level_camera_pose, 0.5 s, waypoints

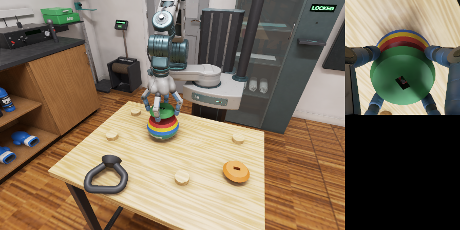R -41 431 648, 0 100 0, 97 0 -24, 102, tips 0 -60 157, 60 0 158, 0 61 158, -60 0 158. Base. Camera 558, 0 58 82, 100 0 0
R490608412500600500597500476102t500500500i500500500m500500500r500500500 B500500500

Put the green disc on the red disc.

R490613412500600500597500476087t500529495i455500488m501456488r544500489
